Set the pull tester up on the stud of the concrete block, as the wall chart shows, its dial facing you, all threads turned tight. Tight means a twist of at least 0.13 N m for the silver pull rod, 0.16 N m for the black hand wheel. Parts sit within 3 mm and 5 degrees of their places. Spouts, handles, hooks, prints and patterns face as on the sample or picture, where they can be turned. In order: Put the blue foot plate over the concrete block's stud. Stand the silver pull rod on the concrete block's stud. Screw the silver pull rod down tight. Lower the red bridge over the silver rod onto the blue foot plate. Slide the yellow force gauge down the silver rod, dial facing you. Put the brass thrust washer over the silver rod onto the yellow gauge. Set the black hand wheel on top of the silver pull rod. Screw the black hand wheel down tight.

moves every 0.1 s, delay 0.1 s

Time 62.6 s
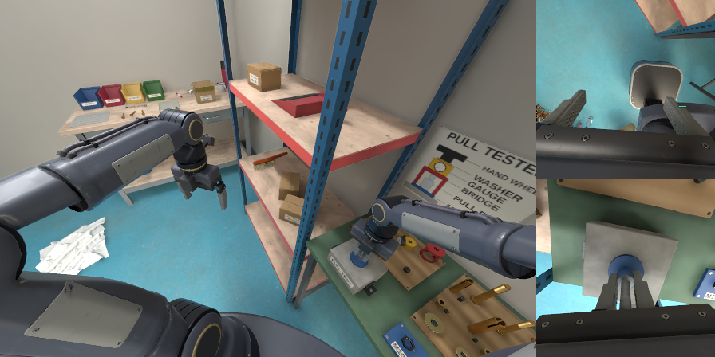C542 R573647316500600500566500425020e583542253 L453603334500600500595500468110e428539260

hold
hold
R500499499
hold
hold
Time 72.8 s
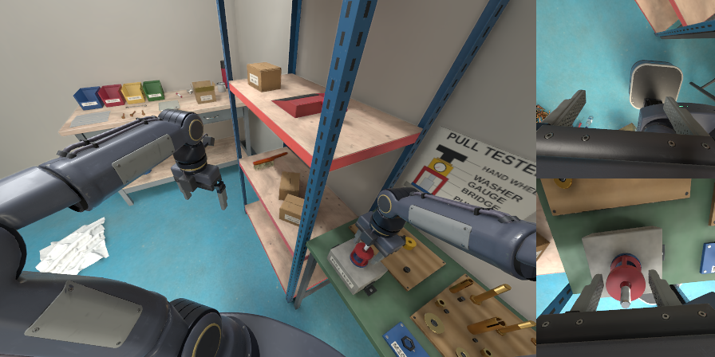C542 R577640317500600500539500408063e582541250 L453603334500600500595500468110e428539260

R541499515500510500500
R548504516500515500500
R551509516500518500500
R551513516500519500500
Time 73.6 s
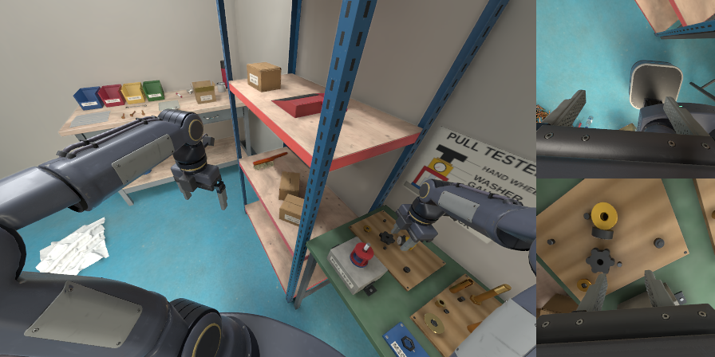C542 R616649331499600500493500400052e592553266 L453603334500600500595500468110e427539260

R544514514500518499500
R534511510500514499500
R523508507501509499500
R512503503501504500500
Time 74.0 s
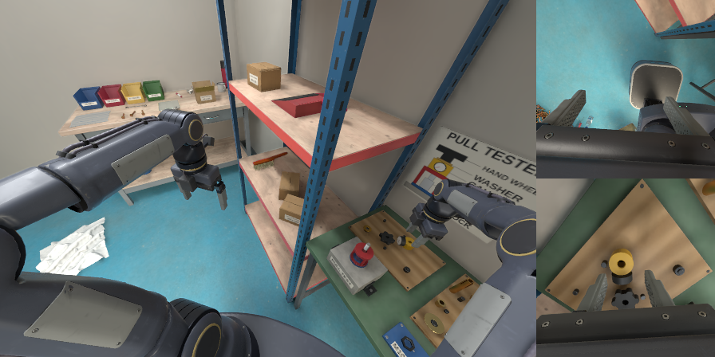C542 R630654336500600500473500404052e596561274 L453603334500600500595500468110e427539260

hold
hold
hold
hold
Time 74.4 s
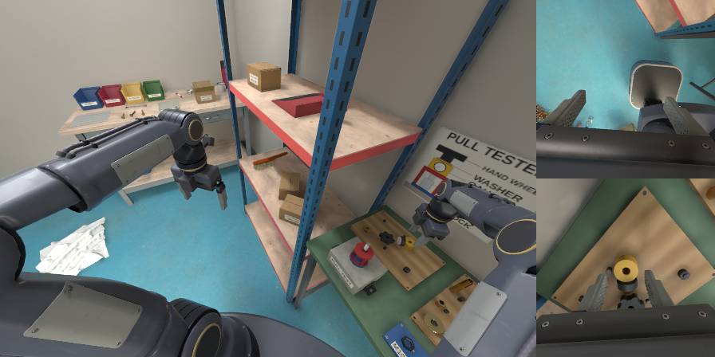C542 R632654336500600500472500404052e597562274 L453603334500600500595500468110e427539260

hold
R499499500
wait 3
R500505498
R500512498
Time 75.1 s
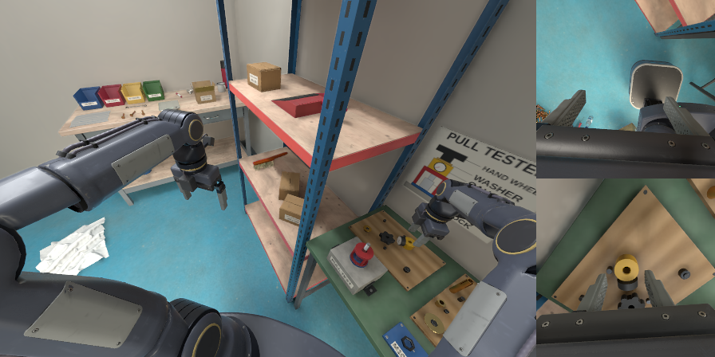C542 R632654336500600500472500404052e597562274 L453603334500600500595500468110e427539260

R500517498
R500518499
R500516499
R500510499
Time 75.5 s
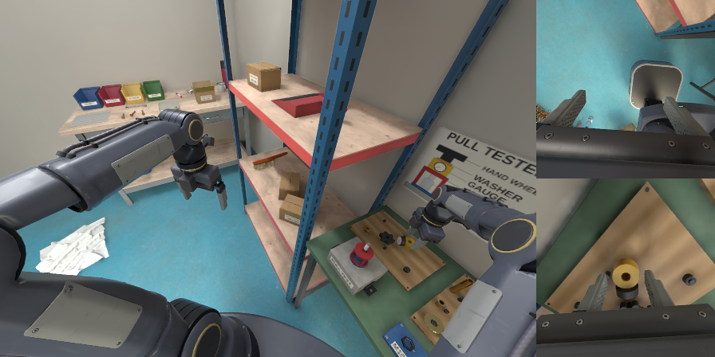C542 R632661336500600500472500404052e598565276 L453603334500600500595500468110e427539260

R499505499
R499501499
hold
R500499499500500500479
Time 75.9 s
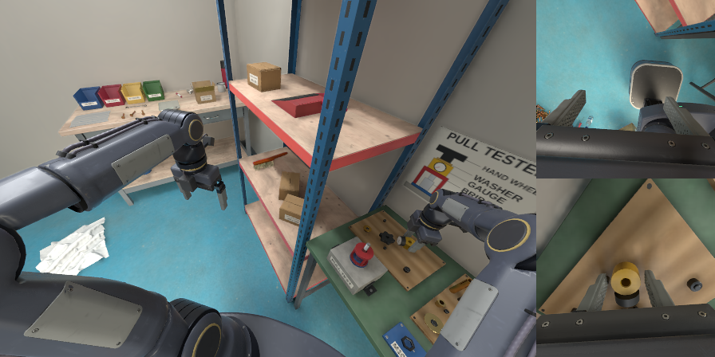C542 R632663336500600500472500404052e598565277 L453603334500600500595500468110e427539260

hold
hold
hold
hold
hold
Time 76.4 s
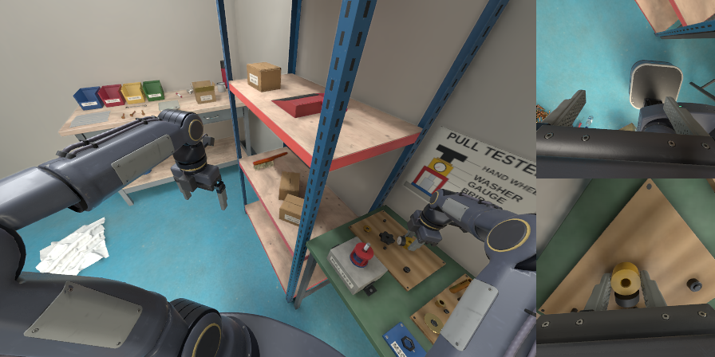C542 R632663336500600500472500404040e598565277 L453603334500600500595500468110e427539260

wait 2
R499491499
R499482499
R499467500500496499500
R499455499500492500500
R495447498500489500500
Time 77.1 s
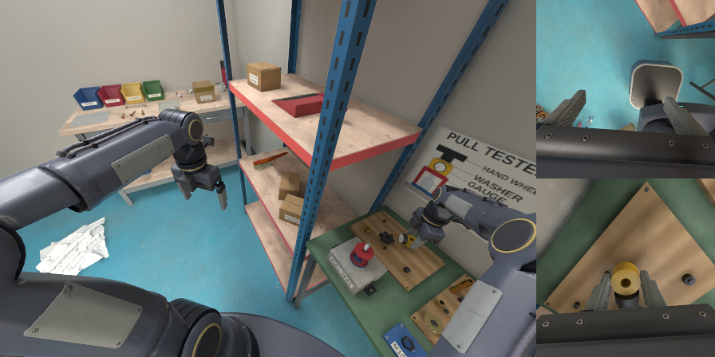C542 R631655336500600500475500403040e596561273 L453603334500600500595500468110e427539260

R491446496500488500500
R484447494500488500500
R477450492500487500500
R468457489500487500500
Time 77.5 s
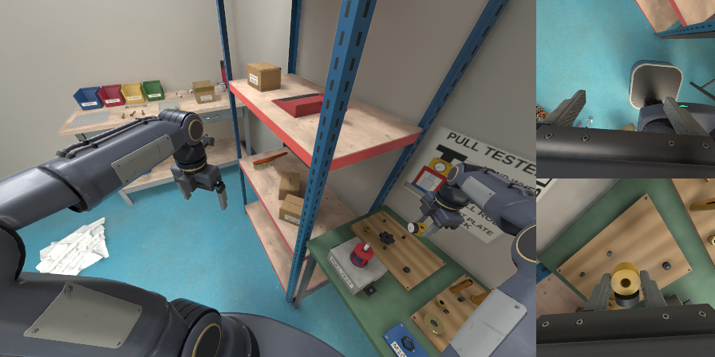C542 R627633334500600500492500400040e592553265 L453603334500600500595500468110e427539260

R461465486500487500500e488480473
R455475484500488500500
R452484483500488500500
R448491482500487501500
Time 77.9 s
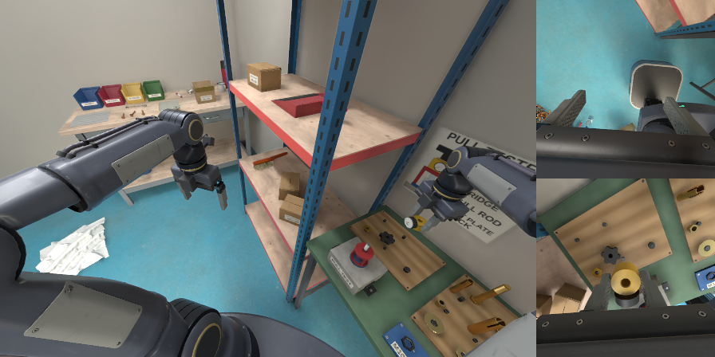C542 R611621329501600500510500401040e586545254 L453603334500600500595500468110e427539260

R447496481500487501500
R447498481500487500500
R449499482499487500500
R451500483499488501500
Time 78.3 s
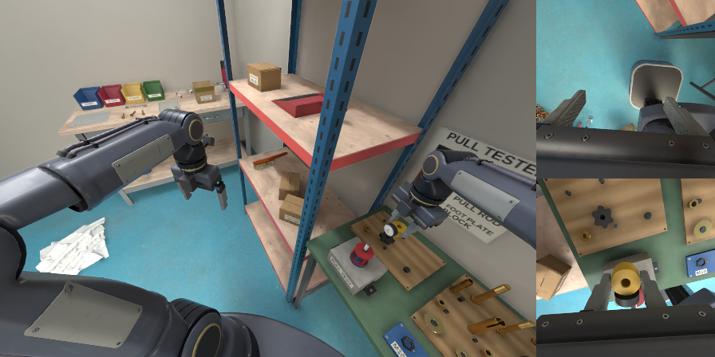C542 R589620321501600500528500404040e582540245 L453603334500600500595500468110e427539260

R457501485500490501500
R469505489500492500500
R483507493500494500500
R493506497
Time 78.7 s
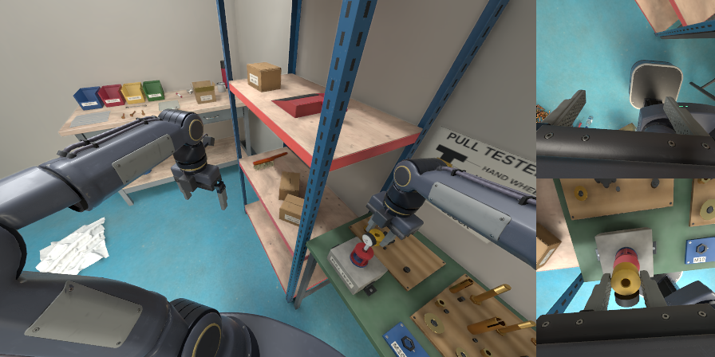C542 R574622316501600500541500409040e581539242 L453603334500600500595500468110e428539261

hold
R500499499
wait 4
R501499499
hold
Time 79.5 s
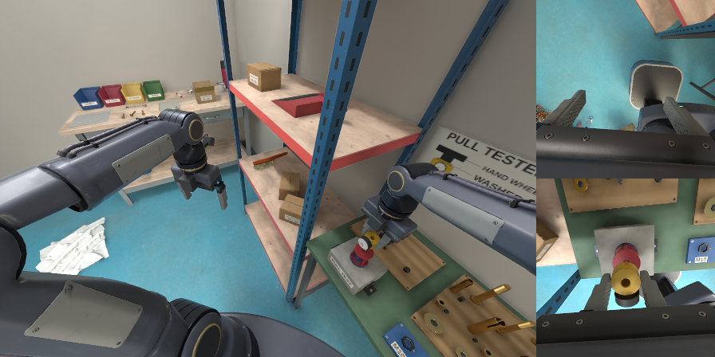C542 R573623316500600500543500410040e581539242 L453603334500600500595500468110e427539260

hold
hold
R500502498
R500506498
R500510498
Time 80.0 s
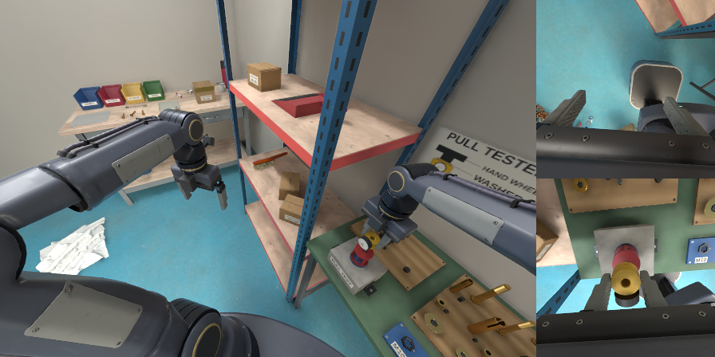C542 R573625316500600500543500410040e581539243 L453603334500600500595500468110e427539260

R500513499
R500516499500499500500
R500517499
R500514499
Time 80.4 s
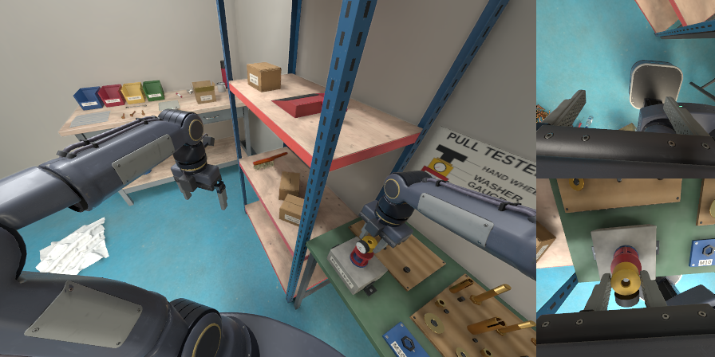C542 R573631316501600500544499410040e581540245 L453603334500600500595500468110e427539260

R500508499
R499503498
R499500499
hold
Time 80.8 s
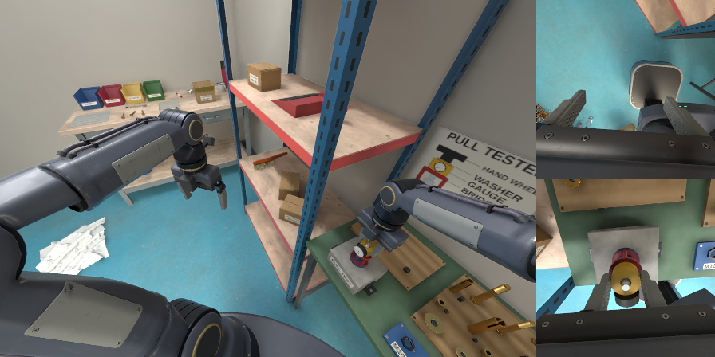C542 R573634316500600500543500410040e581540246 L453603334500600500595500468110e427539260

hold
R500499499
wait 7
R500499499500500500511
hold
hold
hold
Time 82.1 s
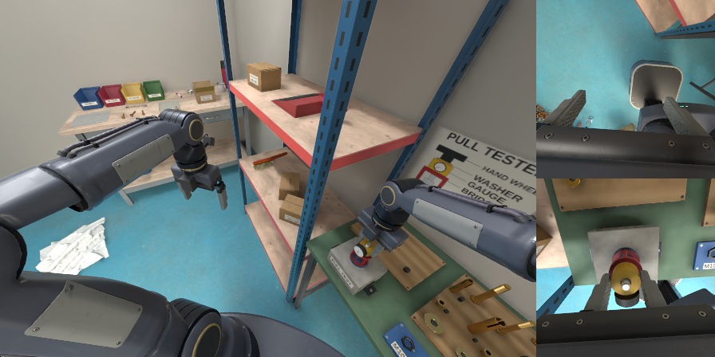C542 R573634316500600500544500410051e581540246 L453603334500600500595500468110e428539260

hold
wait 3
R507499503
R515499509500500500491
R524503519
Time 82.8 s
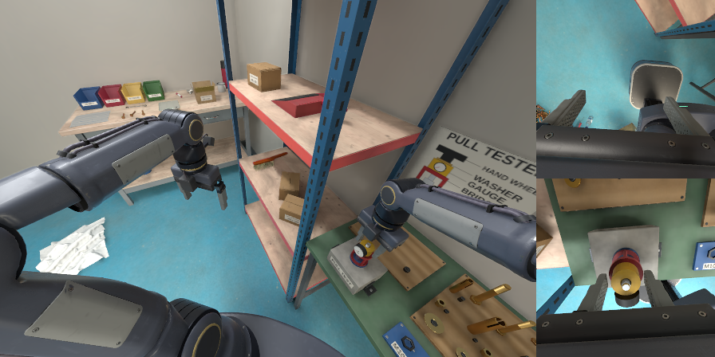C542 R576634318500600500544500410051e582541248 L453603334500600500595500468110e428539261

R530509529
R532518536
R528525538
R525531540501500500500
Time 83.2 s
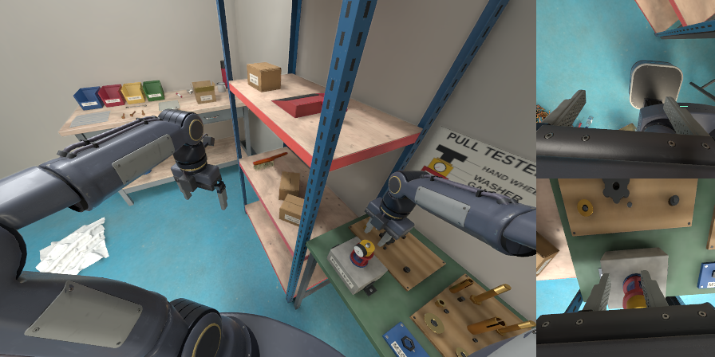C542 R588640332500600499544499410042e584547262 L453603334500600500595500468110e427539260

R523533540
R521532538
R518529534
R514522526
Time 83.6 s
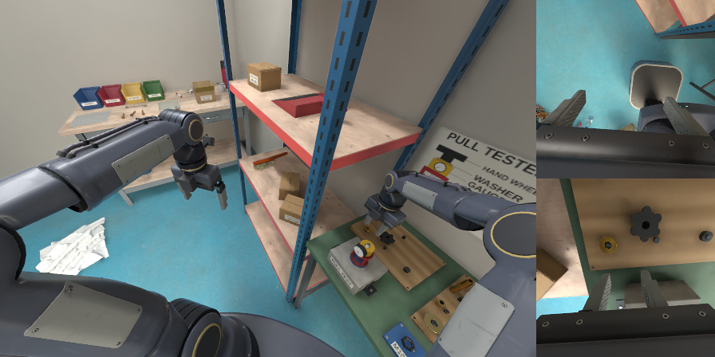C542 R596652345500600499544499410042e587559278 L453603334500600500595500468110e427539260

R510515518
R505507509
hold
hold
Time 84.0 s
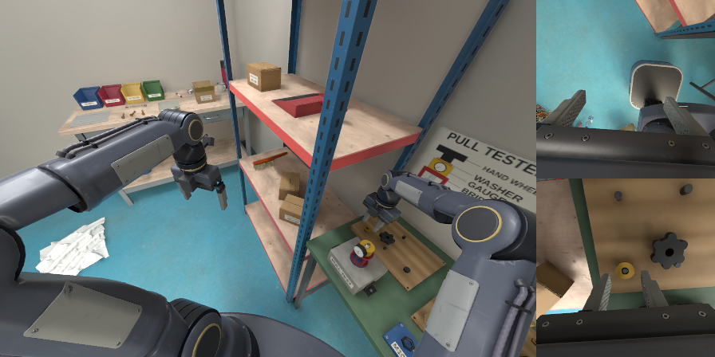C542 R599658352500600500544500410042e588564283 L453603334500600500595500468110e427539260

hold
hold
R500504499
R500508499
R501512499
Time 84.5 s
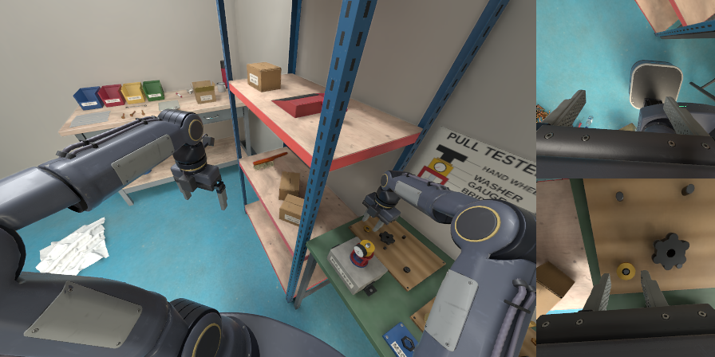C542 R599659352500600500544500410042e588565284 L453603334500600500595500468110e427539260

R501512499
R500511499
R500508499
R500504499
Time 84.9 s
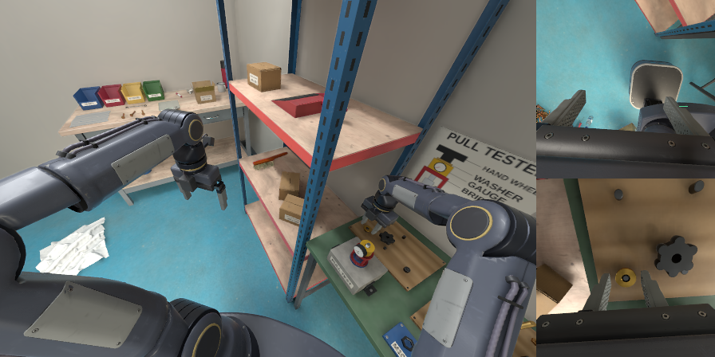C542 R599664352500600500544500410042e589566285 L453603334500600500595500468110e427539260

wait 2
R499499499500500500480
hold
R500499499
hold
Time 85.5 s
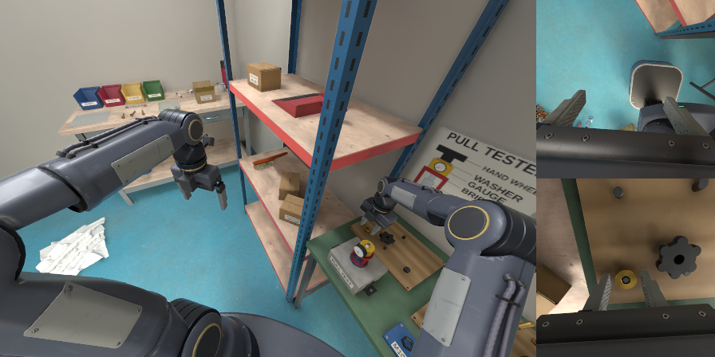C542 R599664352500600500544500410041e589567285 L453603334500600500595500468110e427539260

hold
hold
hold
hold
R500499499500500500490
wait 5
R500492499
R499482499
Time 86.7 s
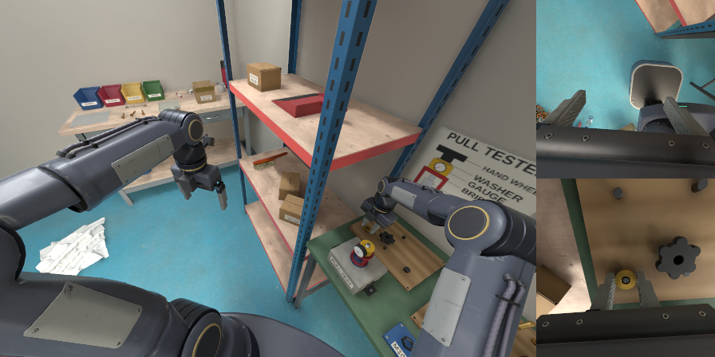C542 R600664352500600500544500410029e589566285 L453603334500600500595500468110e427539260

R499467498
R498455497
R496448494
R493447490
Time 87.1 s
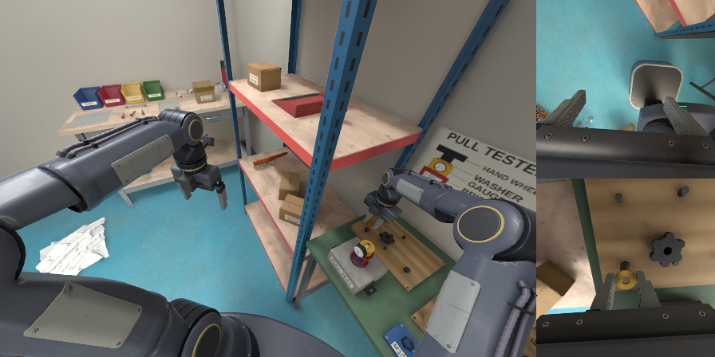C542 R599647351500600500544500410029e587559279 L453603334500600500595500468110e427539260

R489449483500500500500
R484454476
R477463468
R472474460
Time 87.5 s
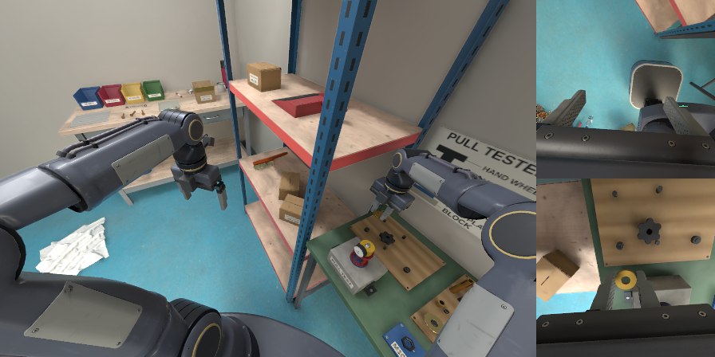C542 R594630344500600500543500410029e583549267 L453603334500600500595500468110e427539260

R470487457
R469494454
R470500456
R472501460
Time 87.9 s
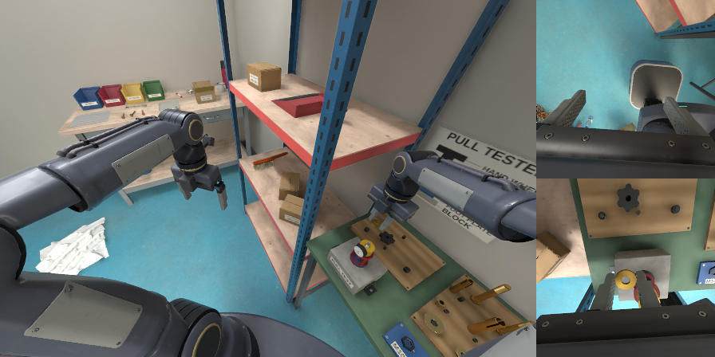C542 R580625325500600500543500410029e581541251 L453603334500600500595500468110e428539260

R478503469
R486505479
R493504491
hold
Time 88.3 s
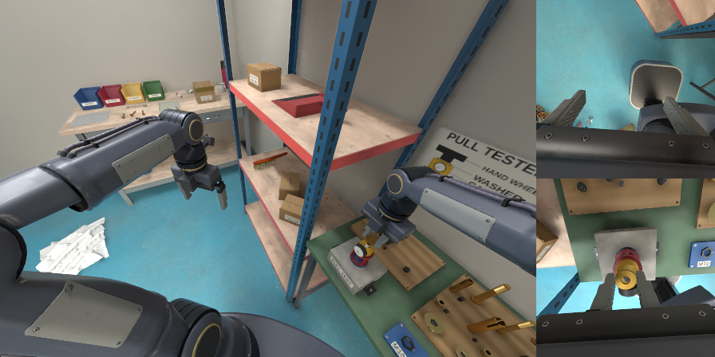C542 R574627316500600500544500410029e580539244 L453603334500600500595500468110e428539261

R500499499
hold
hold
hold
R500503499
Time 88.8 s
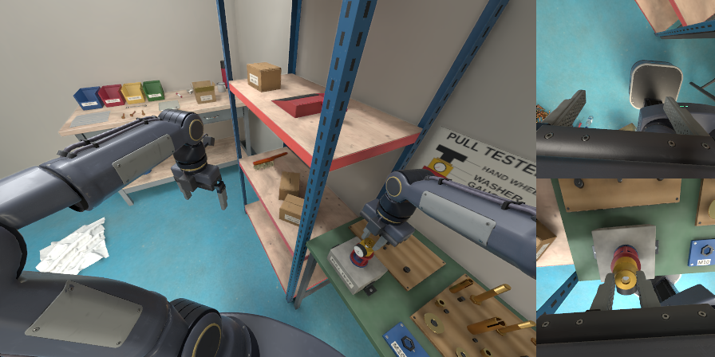C542 R573627316500600500544500410029e580539243 L453603334500600500595500468110e428539260

R500508499
R500510499
R500508499
R500505498
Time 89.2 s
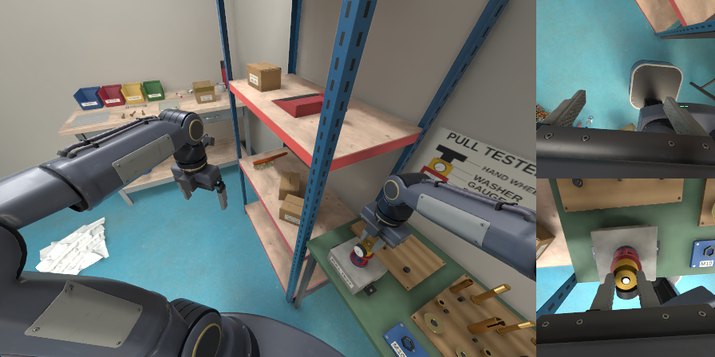C542 R573630316500600500544500410029e580540245 L453603334500600500595500468110e428539260

hold
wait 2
R500500499500500500510
R500500499501500500508
hold
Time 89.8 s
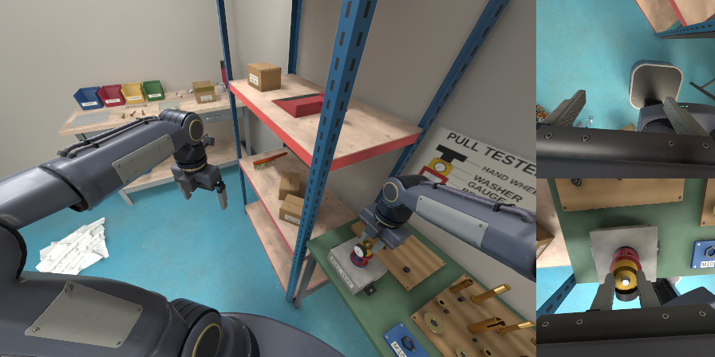C542 R573631316500600501544501410038e580539245 L453603334500600500595500468110e428539260

R500500499500500500500
hold
hold
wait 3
R501493500
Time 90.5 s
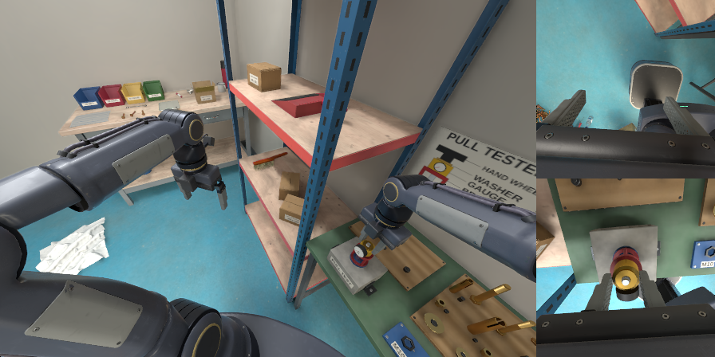C542 R574631316500600500543500410037e580539245 L453603334500600500595500468110e428539261

R504487502
R512488507
R521497511500501500522
R530510517500502500500e509508519
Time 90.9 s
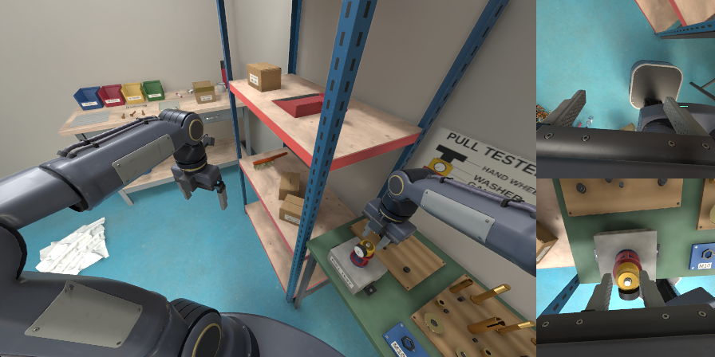C542 R580628320500600500543500410037e581540246 L453603334500600500595500468110e428539261

R536521522500502500500
R538529523500503500500
R539532523
R538532522501503499500
